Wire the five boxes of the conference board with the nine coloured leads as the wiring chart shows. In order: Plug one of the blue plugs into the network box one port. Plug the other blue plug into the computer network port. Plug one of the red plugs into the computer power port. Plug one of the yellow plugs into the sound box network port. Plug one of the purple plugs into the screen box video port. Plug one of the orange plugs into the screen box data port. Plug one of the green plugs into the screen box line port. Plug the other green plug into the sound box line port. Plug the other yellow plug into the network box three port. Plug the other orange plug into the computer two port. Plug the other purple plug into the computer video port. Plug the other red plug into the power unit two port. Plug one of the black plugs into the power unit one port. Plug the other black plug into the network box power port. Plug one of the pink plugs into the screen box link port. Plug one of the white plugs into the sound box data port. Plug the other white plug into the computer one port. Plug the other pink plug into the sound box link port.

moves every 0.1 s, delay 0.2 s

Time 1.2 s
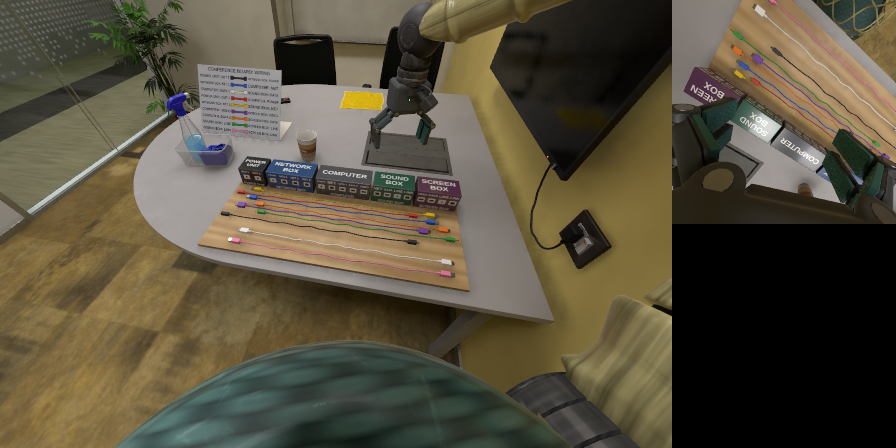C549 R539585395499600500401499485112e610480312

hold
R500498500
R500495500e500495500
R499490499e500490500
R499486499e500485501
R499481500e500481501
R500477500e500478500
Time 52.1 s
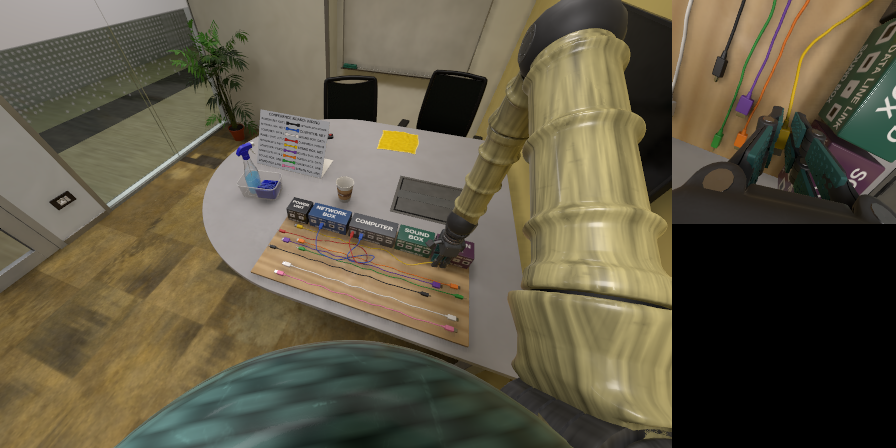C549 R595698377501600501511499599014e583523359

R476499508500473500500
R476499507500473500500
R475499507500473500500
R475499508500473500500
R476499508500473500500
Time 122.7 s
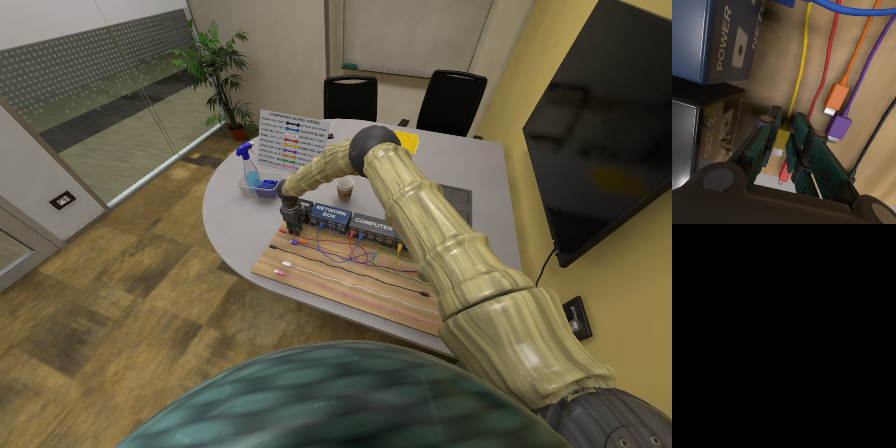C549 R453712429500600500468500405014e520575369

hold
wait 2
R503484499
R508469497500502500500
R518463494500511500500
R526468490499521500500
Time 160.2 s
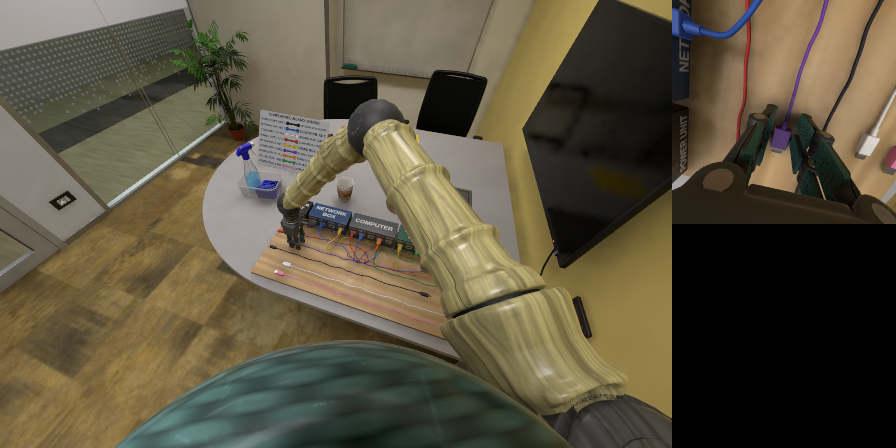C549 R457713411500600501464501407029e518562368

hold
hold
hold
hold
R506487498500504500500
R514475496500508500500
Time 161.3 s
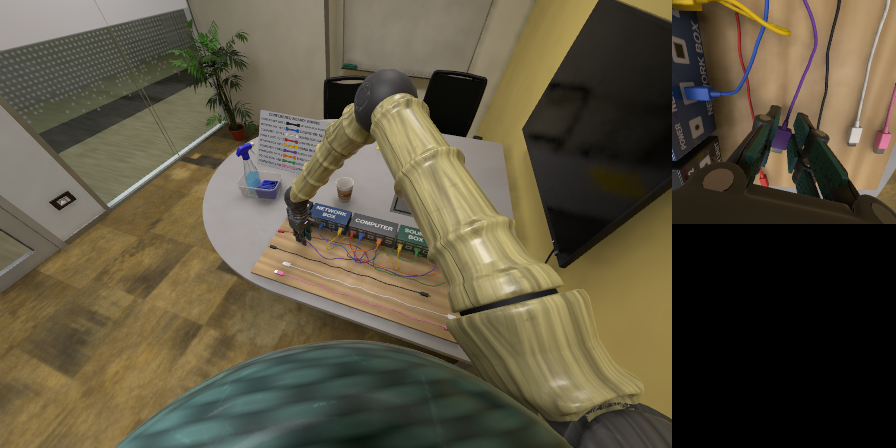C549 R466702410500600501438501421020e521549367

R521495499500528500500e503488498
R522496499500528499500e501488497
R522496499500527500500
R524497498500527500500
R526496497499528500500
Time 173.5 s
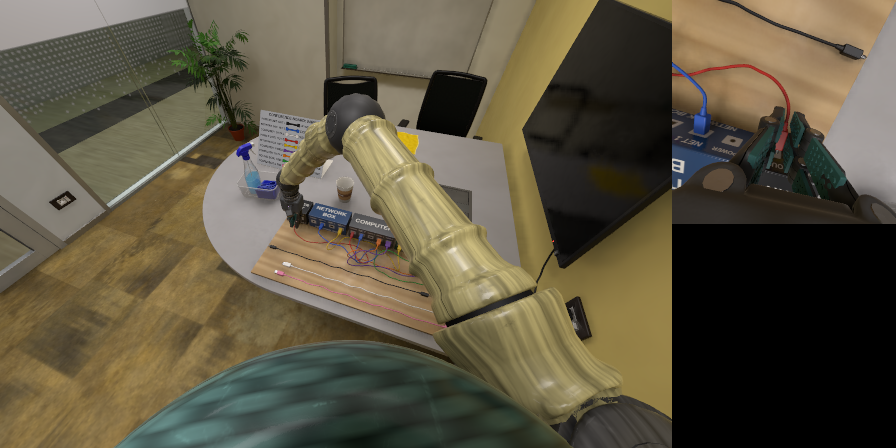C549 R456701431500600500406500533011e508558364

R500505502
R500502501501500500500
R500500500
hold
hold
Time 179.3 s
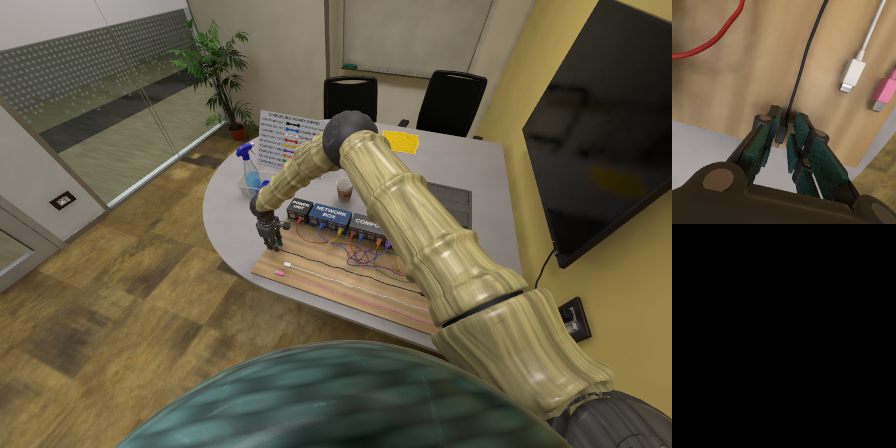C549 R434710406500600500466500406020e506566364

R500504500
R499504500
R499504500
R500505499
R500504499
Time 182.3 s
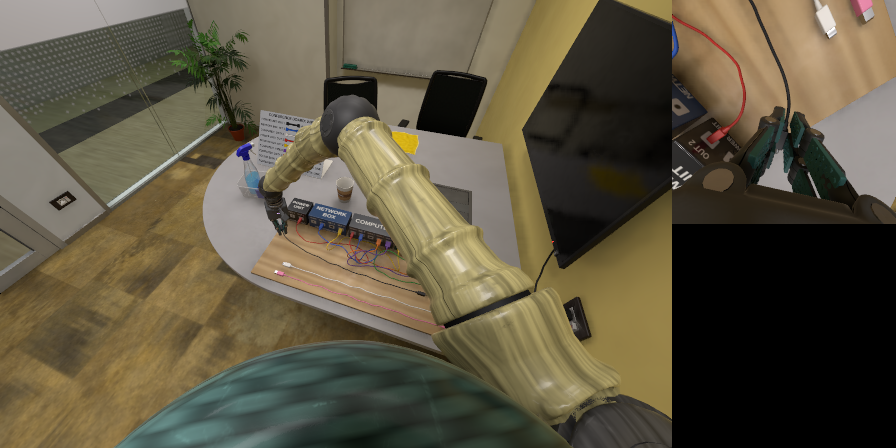C549 R441700420500600500405500467011e505558363

R505500519500528500500
R505506518500524500500
R505512517501519500500
R503514512501511500500
R502512507
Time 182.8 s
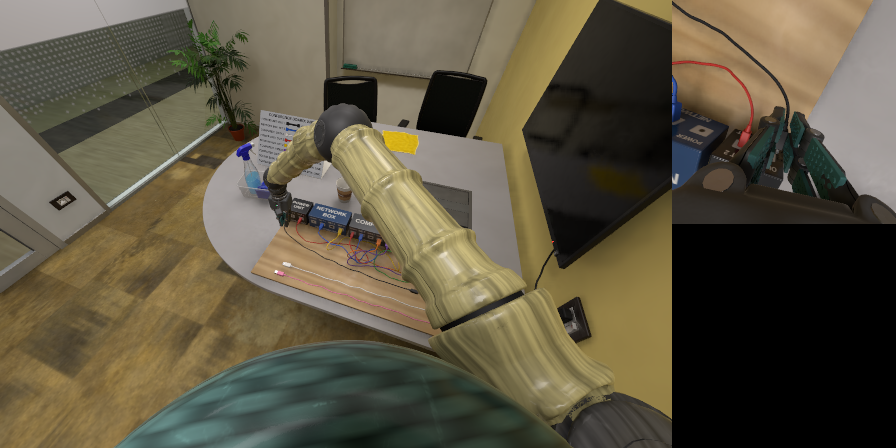C549 R444699431500600500402500521011e502563362

R501508503
R501504501500500500500
hold
hold
hold
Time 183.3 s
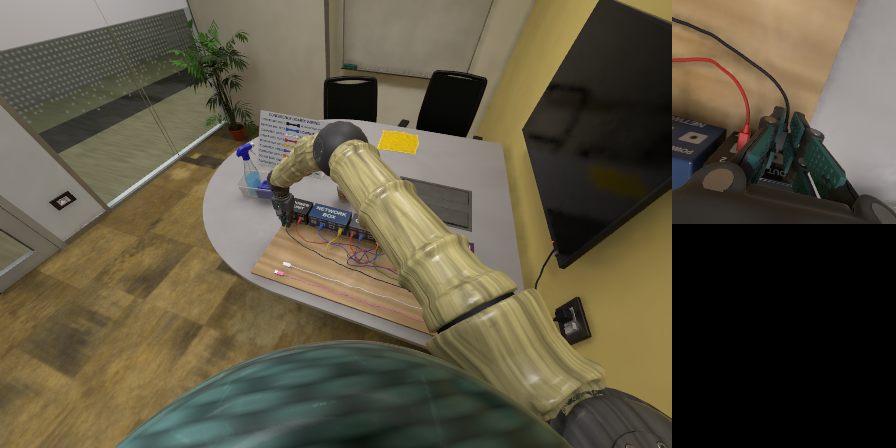C549 R445705435500600500406500535011e501570362

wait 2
R500500501
hold
R500500502
R501499503
R501499504
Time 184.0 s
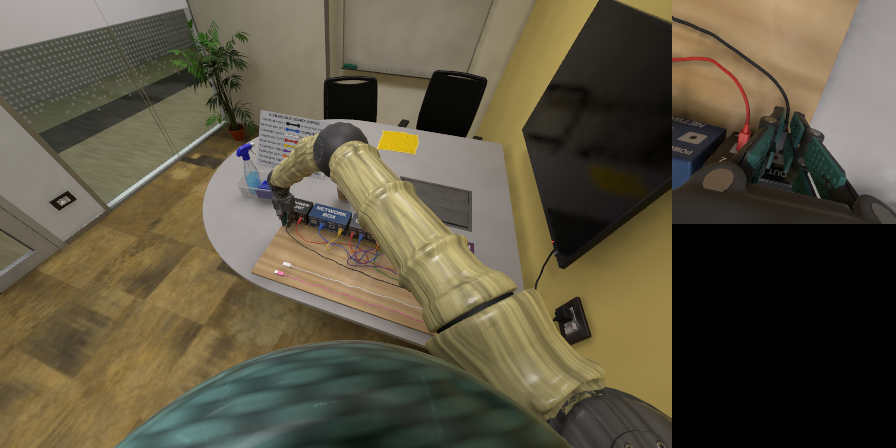C549 R445705436500600500406500535011e501571363

R501500504
R502500504
R502500505
R502500507
R502500506
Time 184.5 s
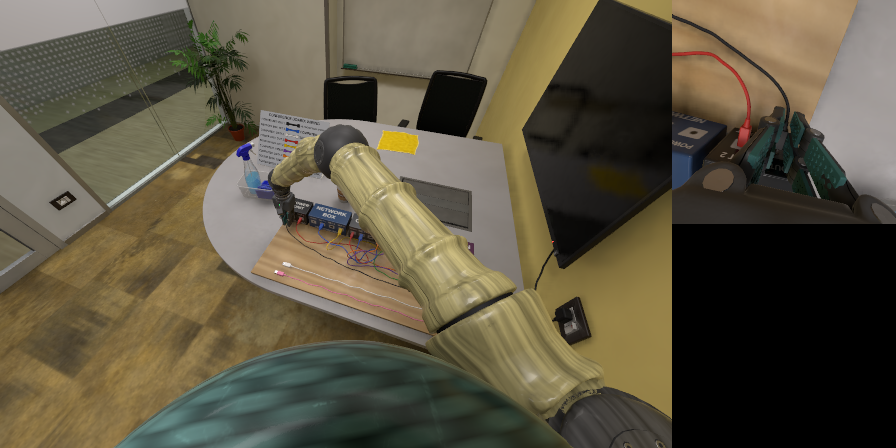C549 R446705437500600500406500535011e501572363

R503500507
hold
hold
hold
R502500506
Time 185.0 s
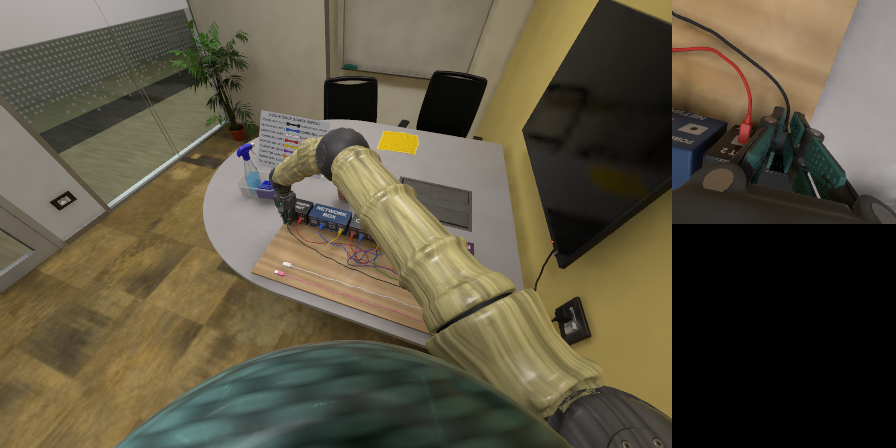C549 R446705439500600499406500535011e502574363

R503500508
hold
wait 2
R501500503
R500500501501501500510
R500499501501501500507
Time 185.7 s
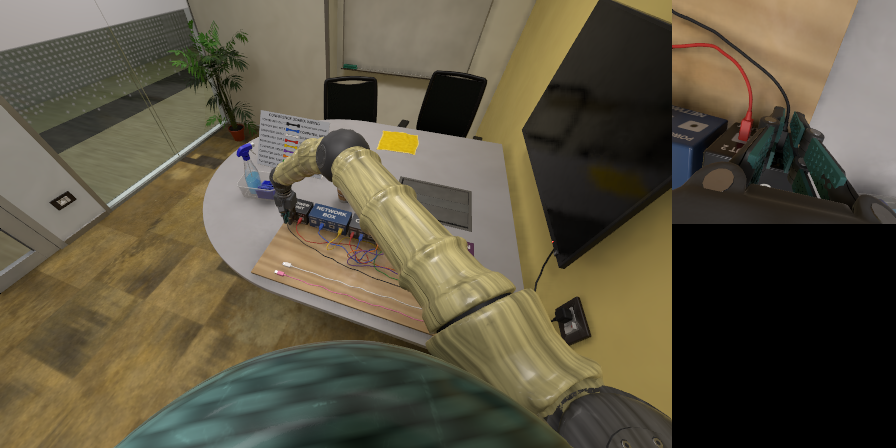C549 R447705440500600499406500535011e502574363

R500499501
hold
hold
R500500500
R500498498
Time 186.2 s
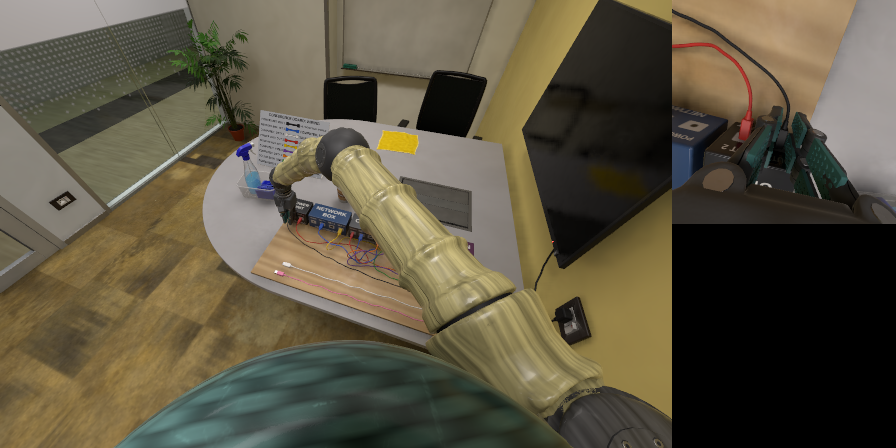C549 R447705440500600500406500535018e502574363

R500486495
R503473490500502500500e506465501
R517470481500507500500e511450501
R533476471500513500503e516443500
R544487468499517500500
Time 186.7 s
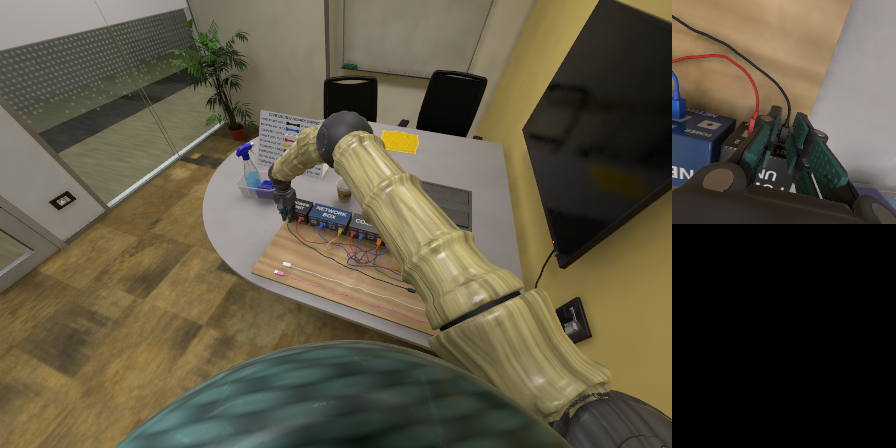C549 R448697436500600501407500538018e503565363

R550497468499518500500
R550502468499518500500
R550501467499518499504
R550501467499518499500
R551501467499519500500
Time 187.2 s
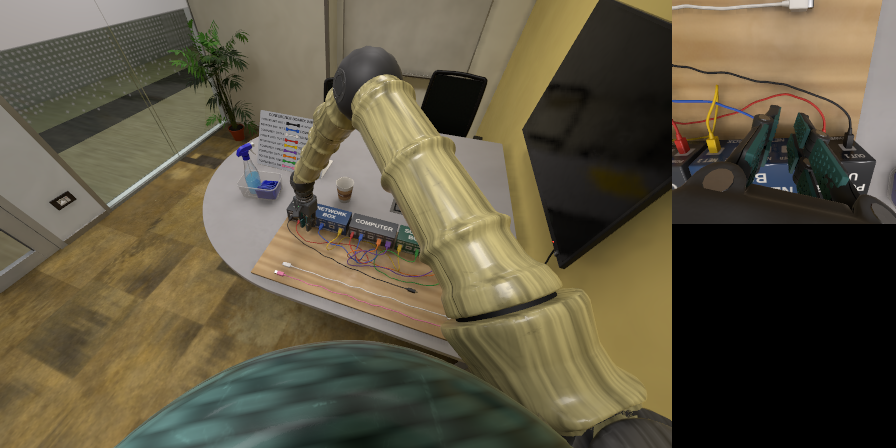C549 R473693419500600501424499565022e511539362

R551502468499519500500
R551502468499518499500
R549502467499518499503
R549501468499518500500
R551501468499518500500
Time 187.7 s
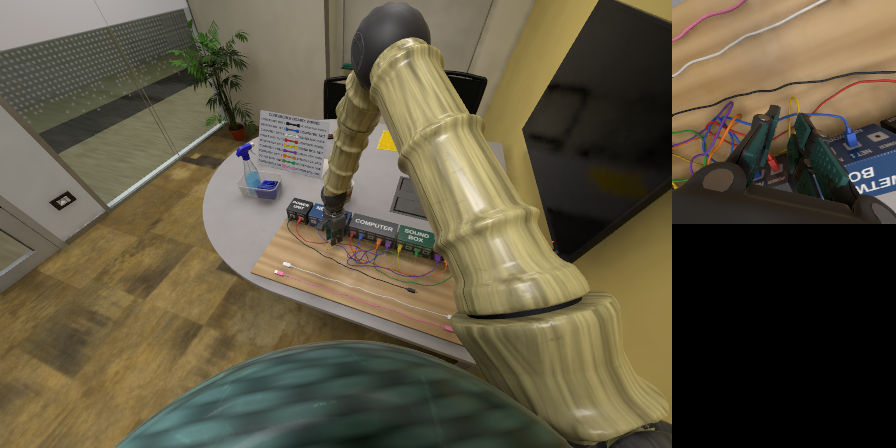C549 R500694401500600500451500587024e518526359

R551501468499519500500
R549502468500519499500
R550501467500518499503
R549500468499518500500
R550501468499518500500
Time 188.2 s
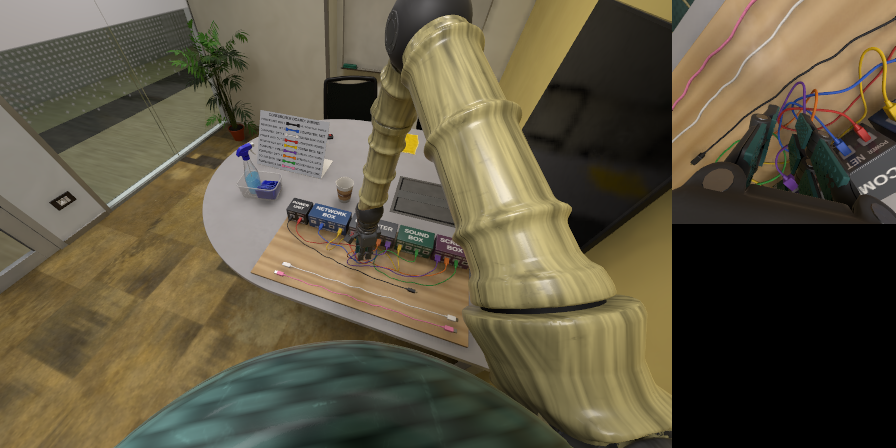C549 R528694383500600500485500599027e530520359

R551502468499518500500
R549502468500518499500
R548505468500518499500
R545510470500517500500
R533519479499512500500e532519506
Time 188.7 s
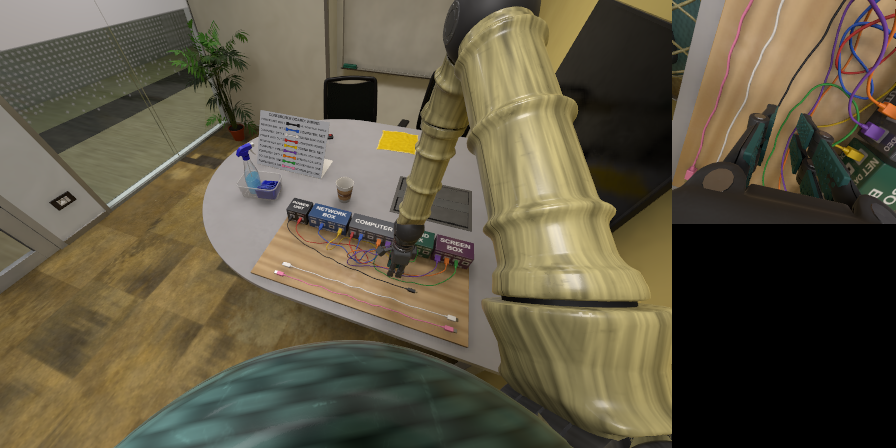C549 R555695365500600500520500598028e552517361

R519525488499506499500
R506520495500503499500
R500512498
R500507500
R500505500
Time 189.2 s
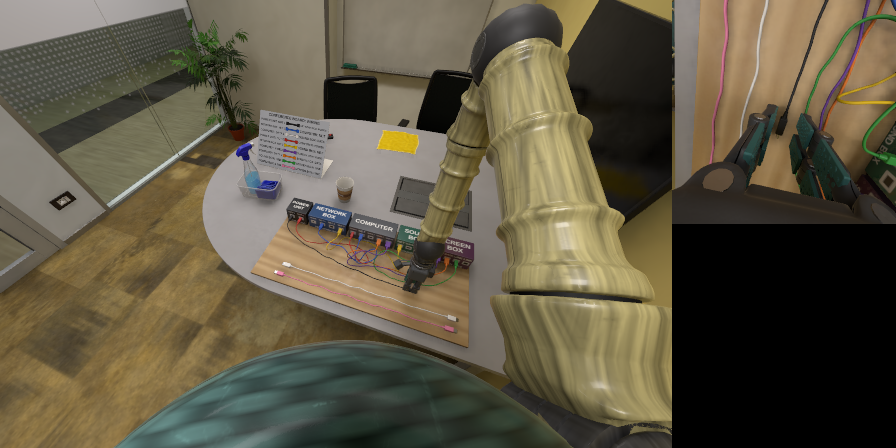C549 R567705356500600499535501593028e567527363

hold
hold
hold
hold
R500500499500500500492
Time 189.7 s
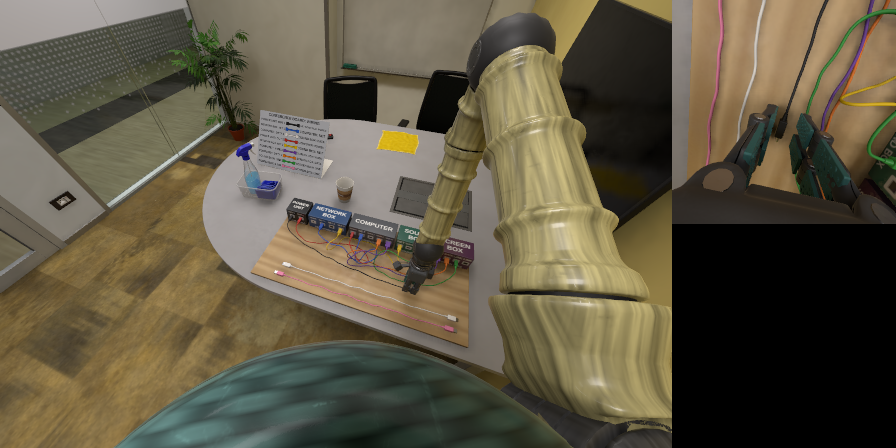C549 R567707357500600500536500593028e567530364

R500501500500502500500
R499503499500504500500
R499504499
R499504499
R500504500
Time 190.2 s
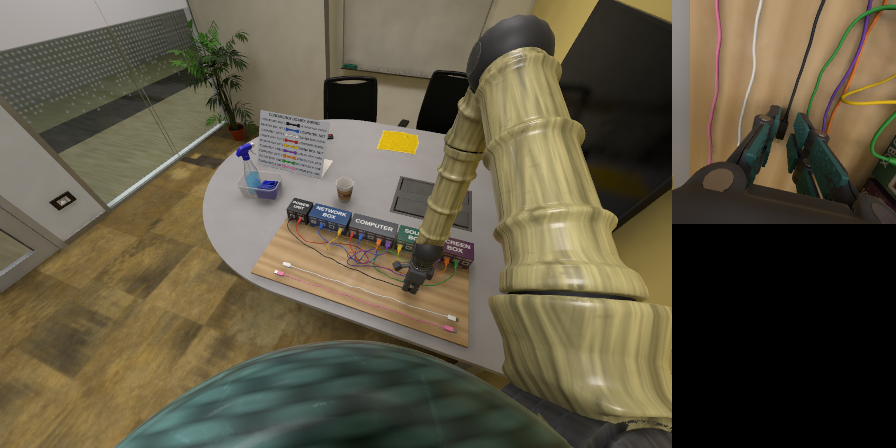C549 R567708357500600500539500592020e567530365

R500505500
R500505500
R500504500
R500504500
R499504500
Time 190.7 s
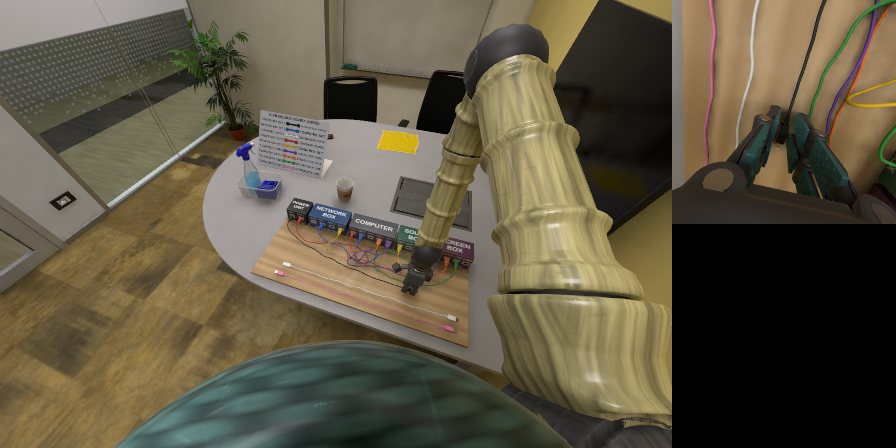C549 R567710356500600500539500592020e567533366

R499504500
R500505500
R500505500
R500504499
R500500500
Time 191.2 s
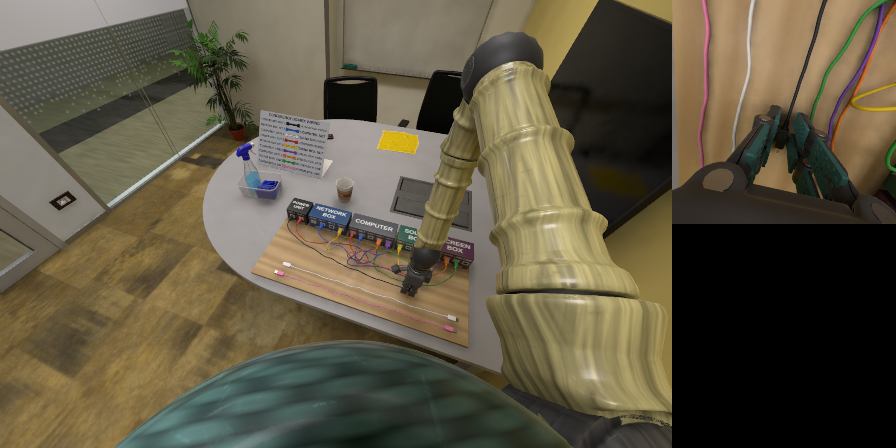C549 R567713357500600500539500592020e568536366

hold
hold
hold
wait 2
R500500499500500500480
hold
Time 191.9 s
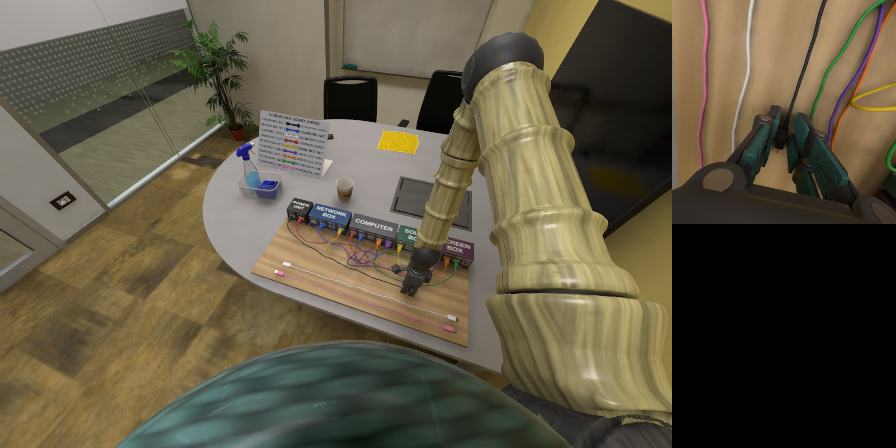C549 R567713357500600500539500592020e568536366

hold
hold
hold
hold
R493487504500497500500
R487475508500492500500
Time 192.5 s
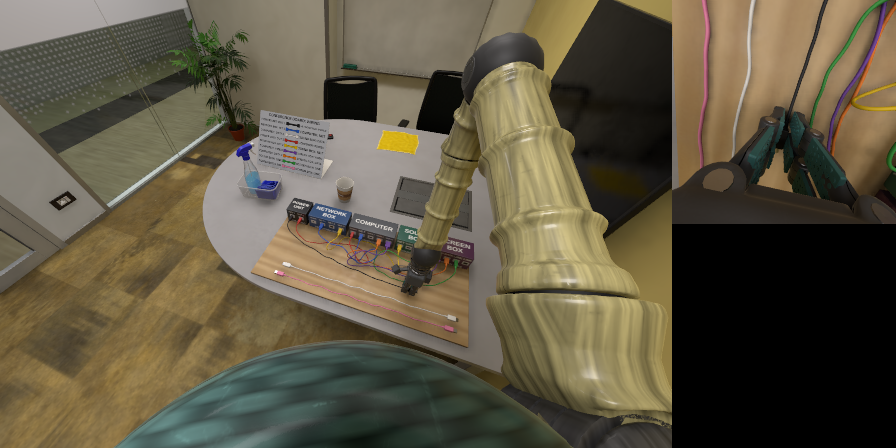C549 R567713356500600500539500592011e568536366

R483475512500483500500
R482482515500476500500
R483489517500473500500
R484494517499472500500
R485496516500472500500
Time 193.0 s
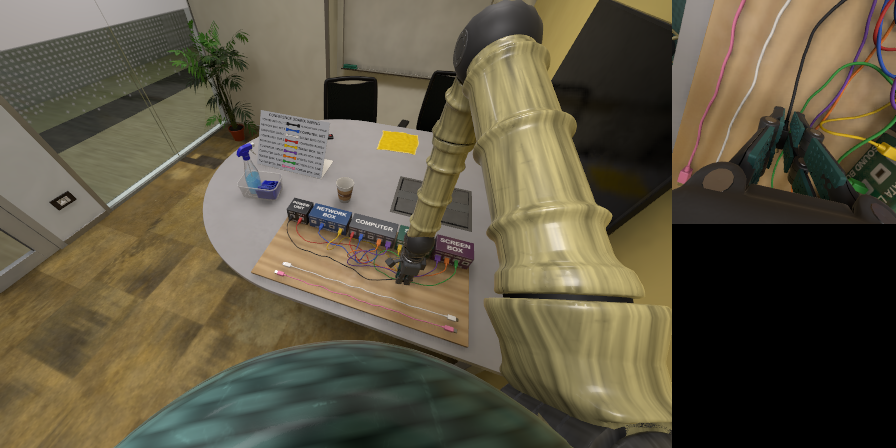C549 R560703363500600500511500599011e560526364

R485496516500472500500
R484496516500472500500
R484496516500472500500
R483496517501472500500
R481496518501472500500
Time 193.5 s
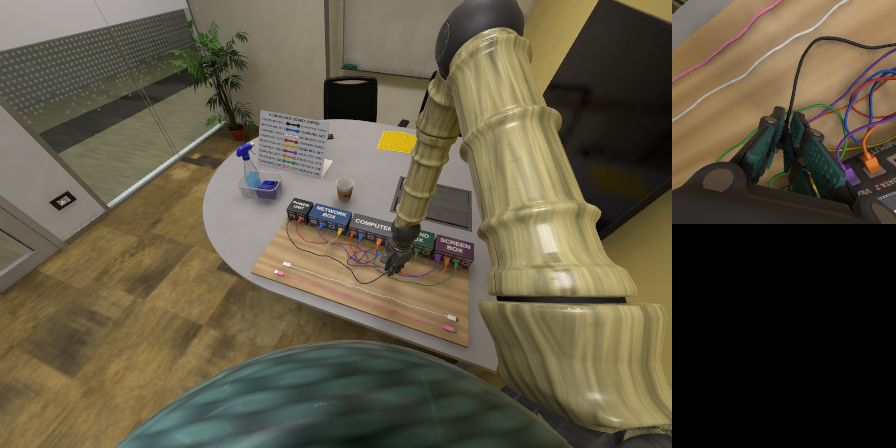C549 R552701372500600499458501591011e552524363

R477496520500473500500
R473496523500473500500
R465496526500473500500e493503501
R459497529500476500500e493505502
R453497531501483500500e488508502
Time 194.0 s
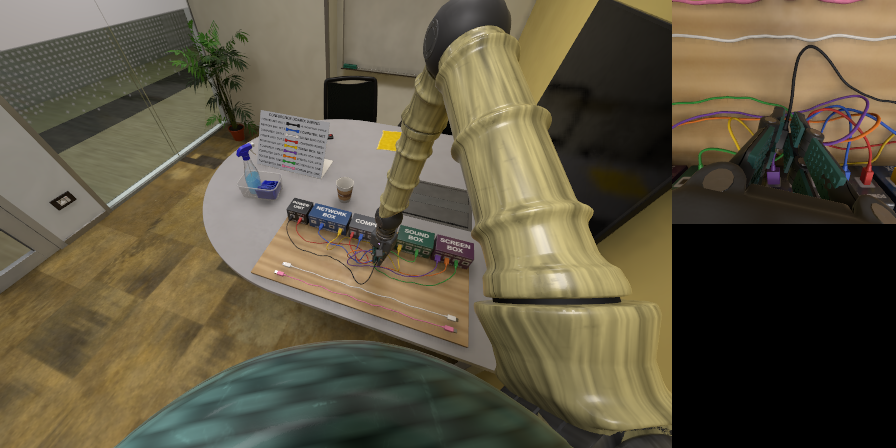C549 R539699383500600500417500556011e546523363

R449497529501490500500
R448498528
R448498528
R448499528500500501500
R447499528
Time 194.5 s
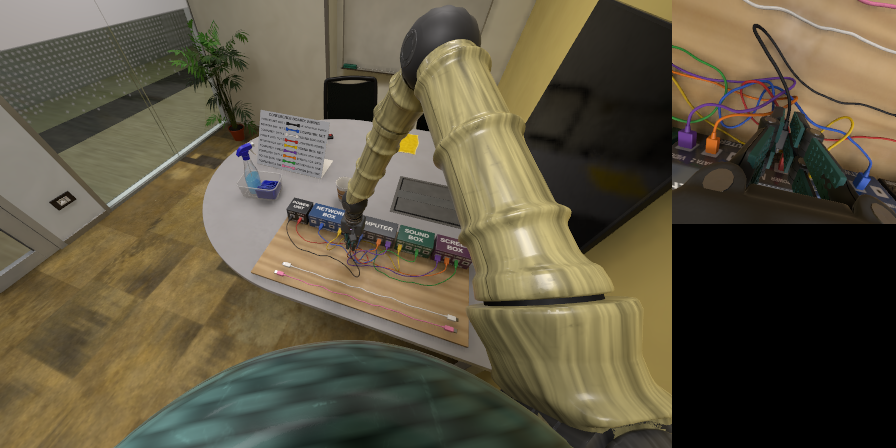C549 R512697400501600500407501536011e538527364

R447499528e479519503
R447498528e478520502
R448499528e477522501
R452502526e476526501
R465510524e481529502
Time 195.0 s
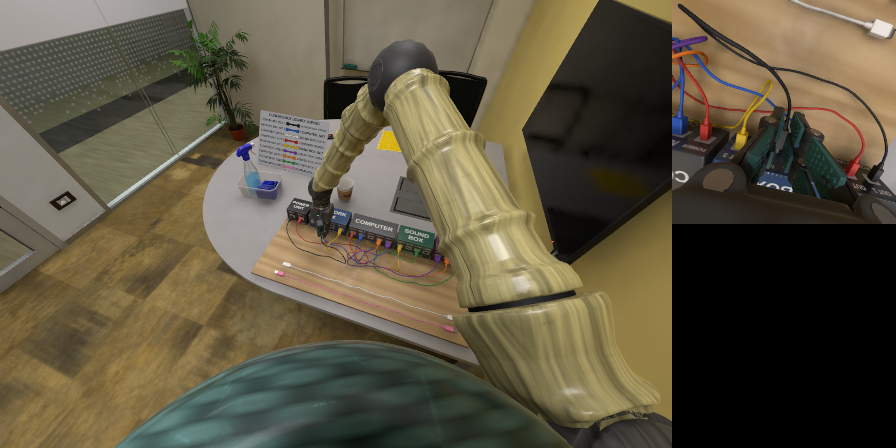C549 R483697416500600499406501535011e526538366

R480517518e488529503
R493517512e497522503
R500512506e499513502
R502507502e501506501
R501504501e502504501
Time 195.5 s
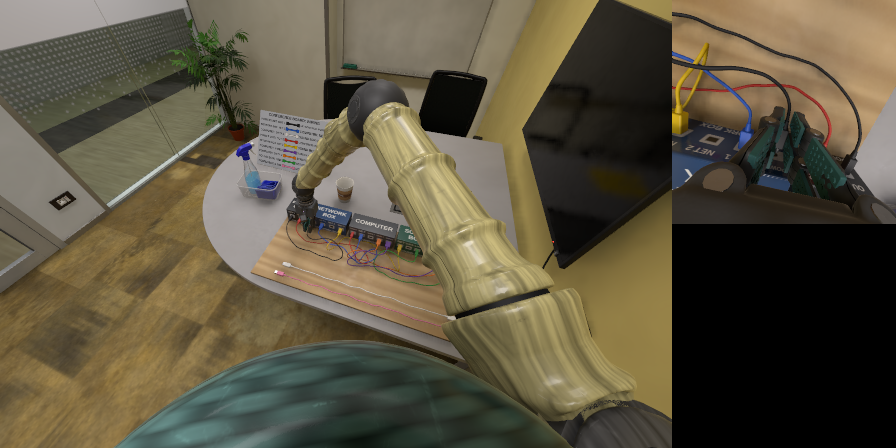C549 R470703426500600499406500535011e518553367

hold
R500500500
hold
hold
R500500500
R501500502
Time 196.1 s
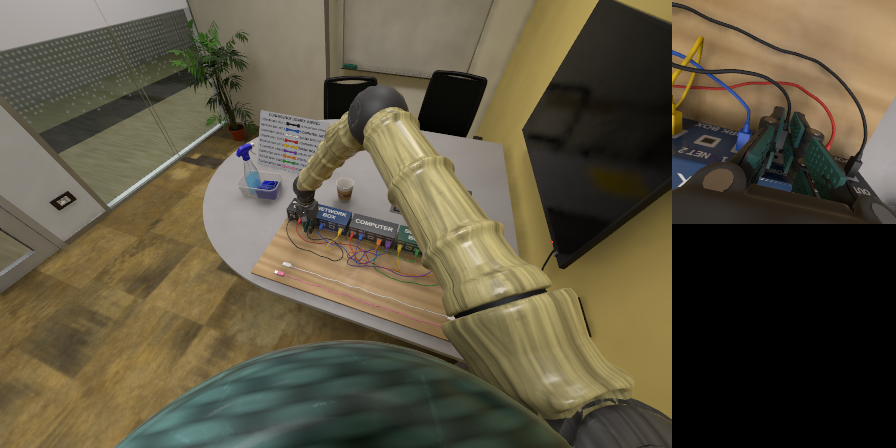C549 R470705426500600500406500535011e518555367

R501500503
R501499504
R501499504
R502500504
R502500504
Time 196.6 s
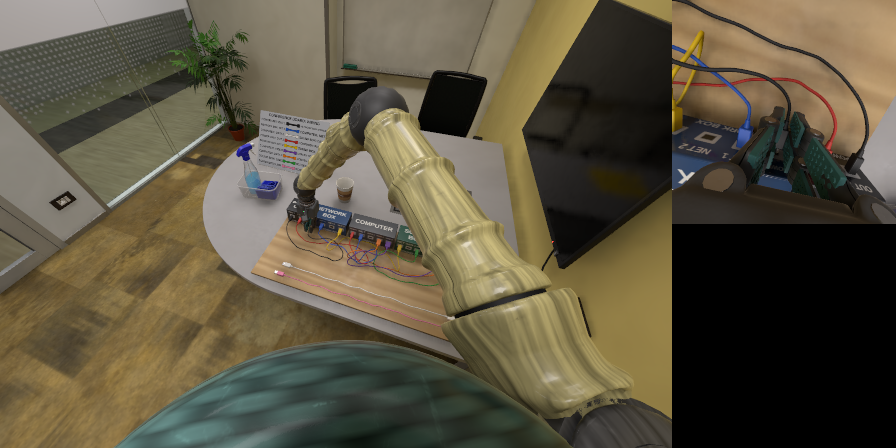C549 R471705428500600500406500535011e519556368

R503500505
R503500506
R503500507
R503500507
hold
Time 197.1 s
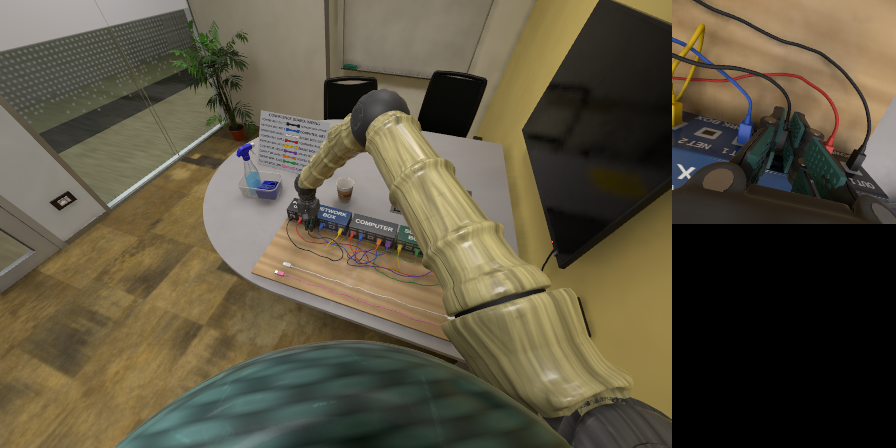C549 R471705429500600499406500535011e520557368

hold
R503500506
R503500508
R504500509
hold
hold
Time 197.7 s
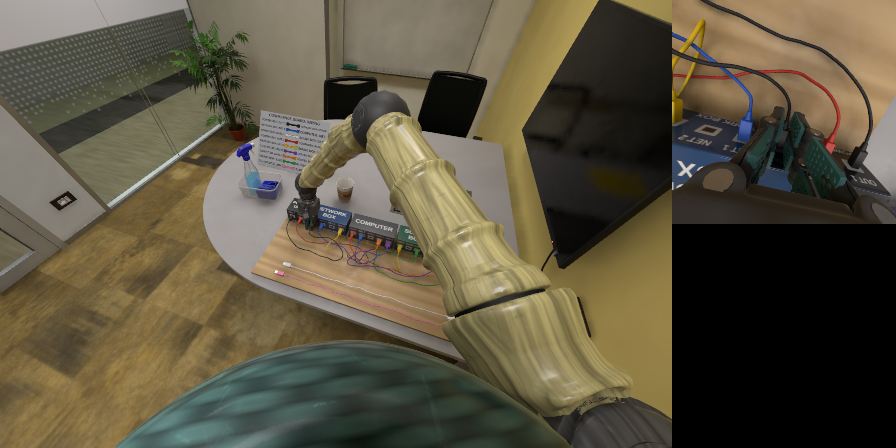C549 R472705431500600499406500535011e520558368

R501500503
R500500501501500500510
R500499500501500500507
hold
hold
R500498499
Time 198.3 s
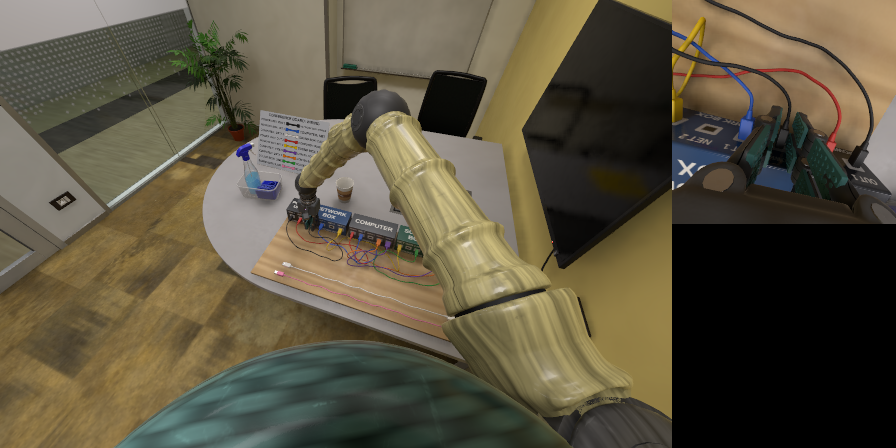C549 R472705430500600500406500535018e520557368

R500486496
R503473490500502500500
R516471477500507499500
R530477466500512499503
R539487461500515500500e514459492
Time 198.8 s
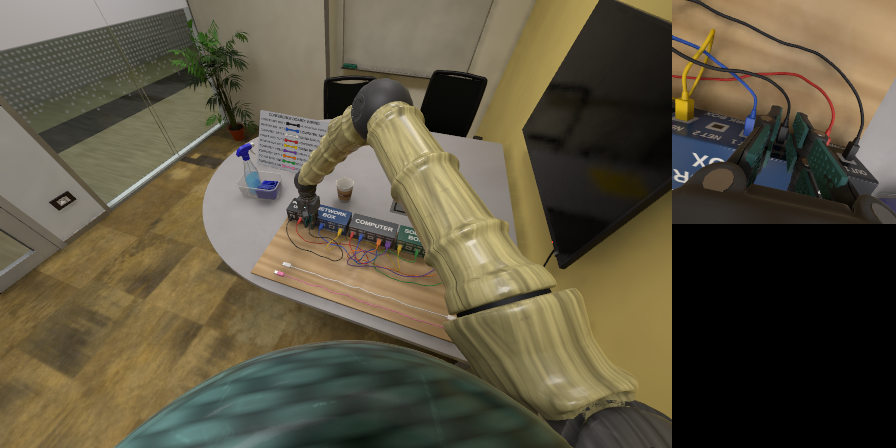C549 R472699428500600500407500536018e520550367

R543497461499516500503e515469494
R546502460499517500500e510475494
R544501461499517500500e508477493
R544501460499516500500
R545501461499516500500
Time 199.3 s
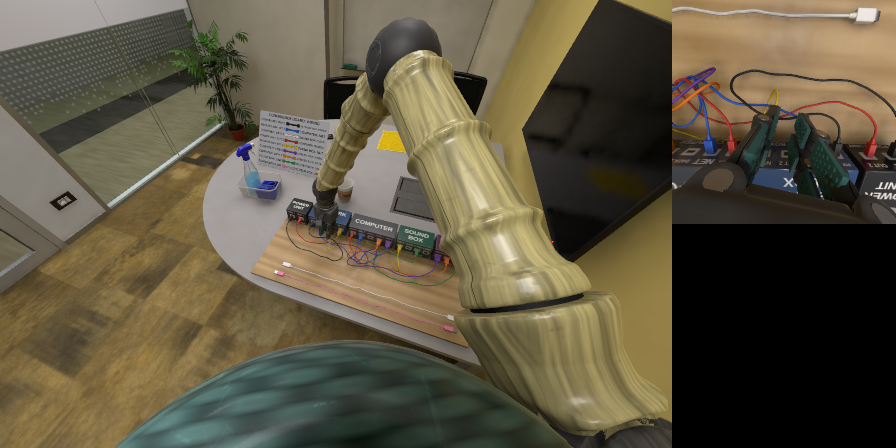C549 R493693408500600501420499561022e525529362

R546502461499517500500
R545502461499517499503
R545501460499517499500
R544500461499516500503
R544501461499516500500
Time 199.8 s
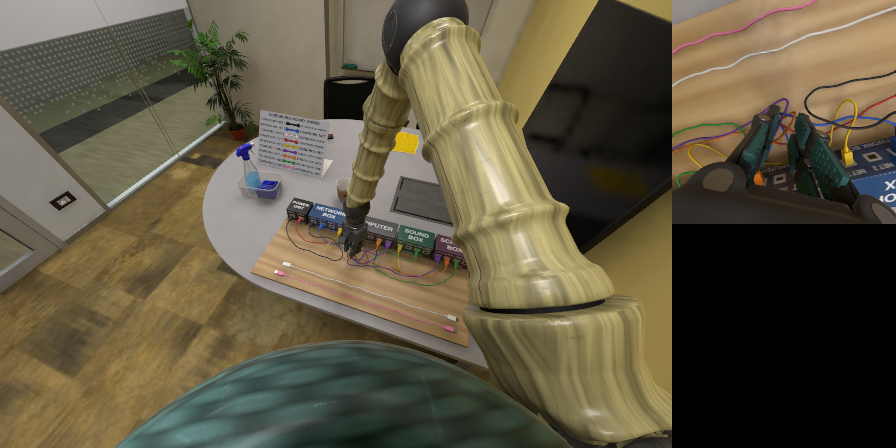C549 R517693386500600500444500583023e529520359

R545502461500517499500
R545502461500517499500
R544501461499516500503
R545501461499516500500
R546501461500517500500e533503503
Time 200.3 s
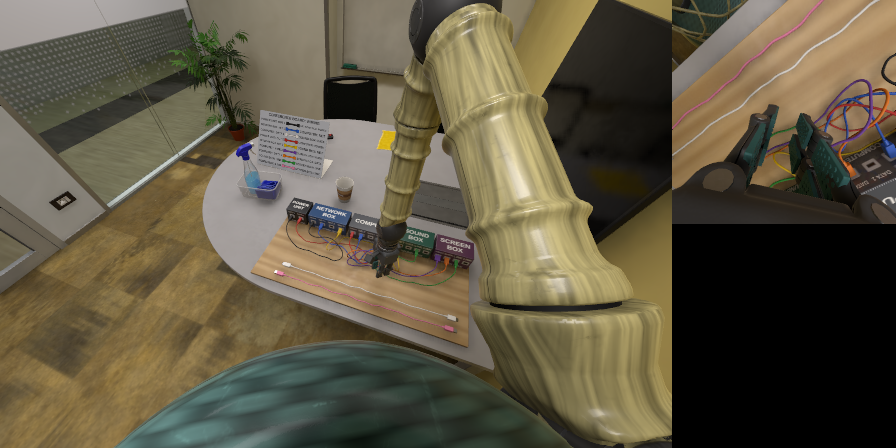C549 R539694366500600500470500595026e540516359

R545501460500517499500e535504502
R544501461500516499500e542506500
R545501461499516499500e548507498
R546502461499516500503e552508496
R545505462500516500500
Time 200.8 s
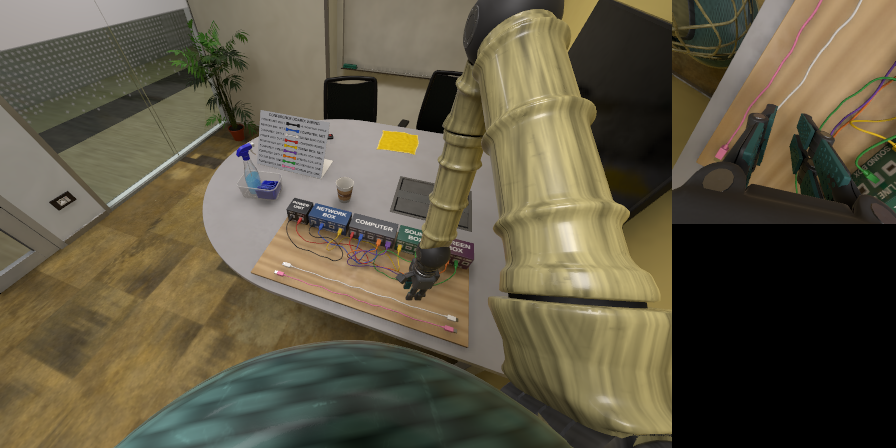C549 R567695343500600500504500600029e563518360

R540510464500516499500
R529517474500511499500
R517523484500506500500
R507520493
R501513498500501499500
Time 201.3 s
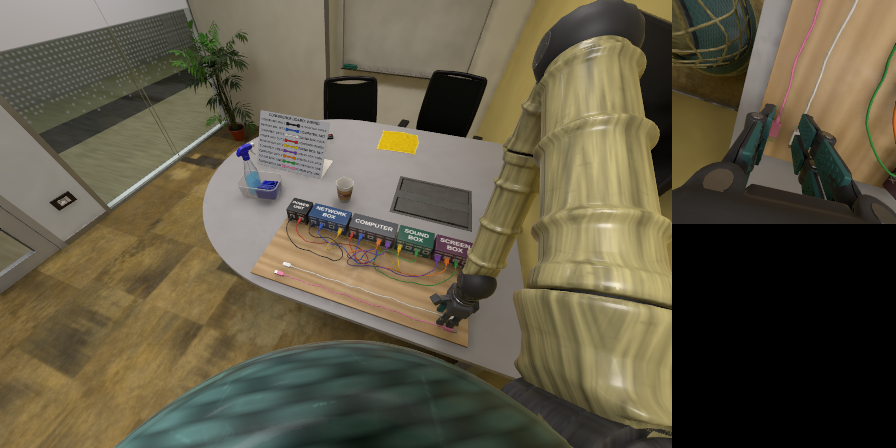C549 R588699324500600500532500595032e591527358

R499507499
R499503500
hold
hold
R499500500
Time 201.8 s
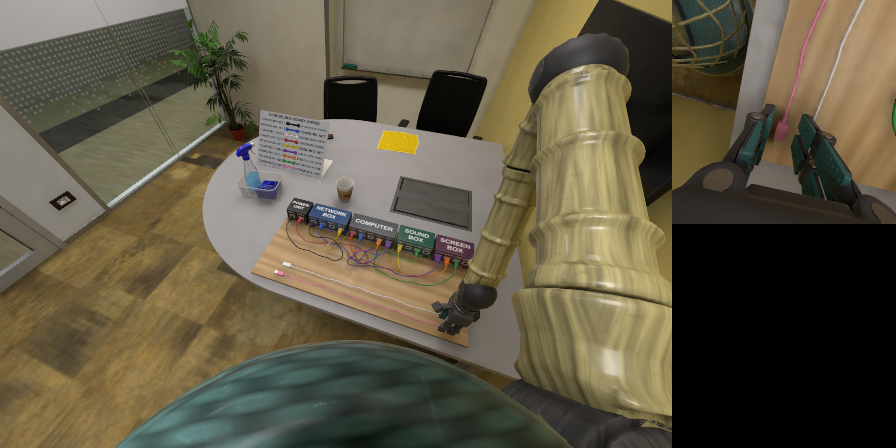C549 R590706322500600500534500594032e595535360

hold
hold
hold
R500501500500500500491
R501503499
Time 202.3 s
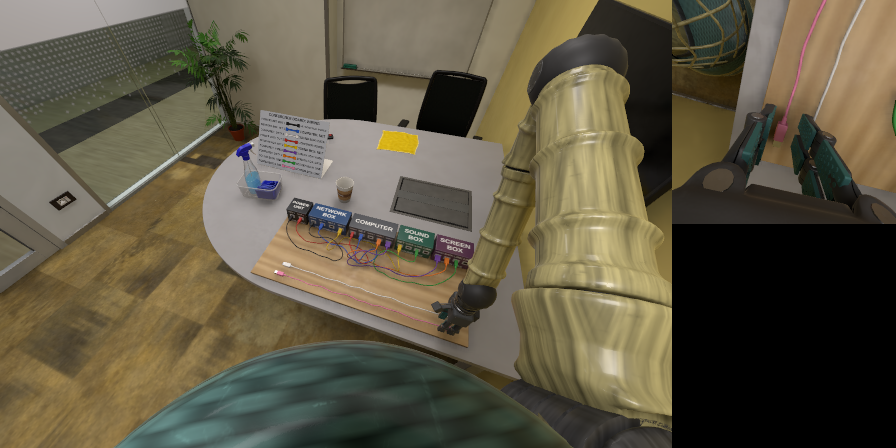C549 R590706322500600500534500594032e594535360

R502504498
R502504498
R501504499
R500504500
R499504500
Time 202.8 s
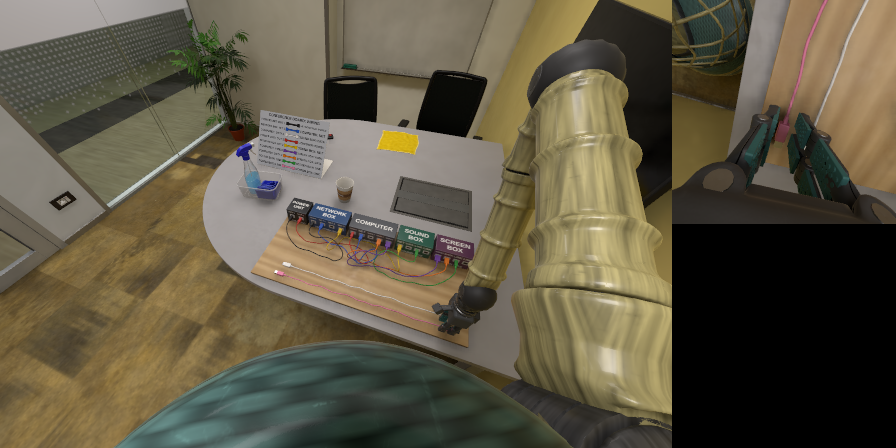C549 R591708321500600500534500594023e595537360

R499504499
R500504499
R500504500
R500504500
R500504500e498505502
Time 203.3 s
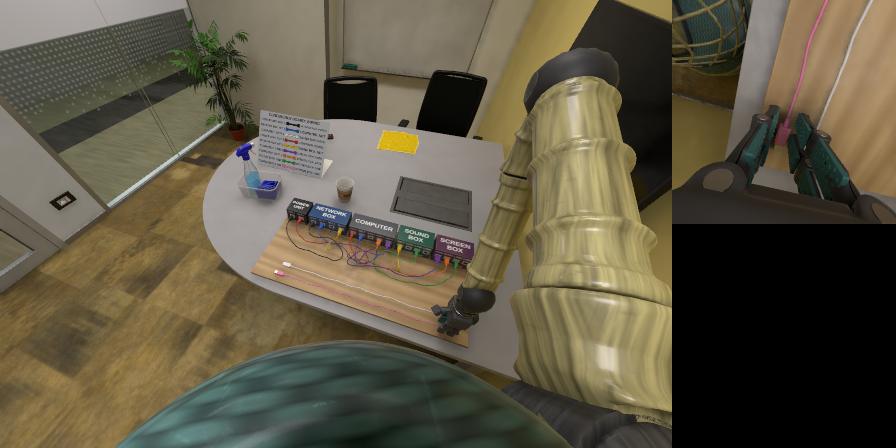C549 R591710321500600500534500594023e596540361

R499505500e499506502
R499505499e500506502
R500503499e500504501
R500500500e502500499
Re500499500
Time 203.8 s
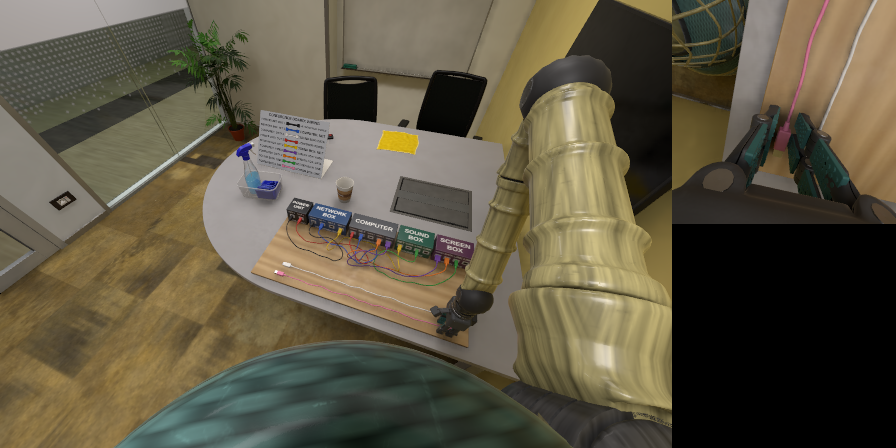C549 R591713321500600500534500594023e596542361

hold
hold
hold
hold
R500500500500500500477
